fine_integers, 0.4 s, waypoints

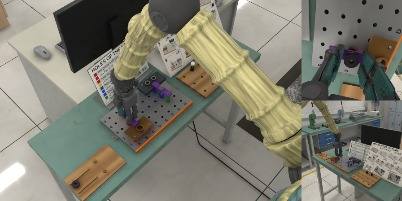R 725 -407 89, 0 0 -100, -92 38 0, 40. Camera 274 266 1212, 28 -54 -79, -91 -42 -3
72456,-40658,8888,-17480,26087,11,4027

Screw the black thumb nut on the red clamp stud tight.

72516,-40620,8946,-27491,15187,34,4030
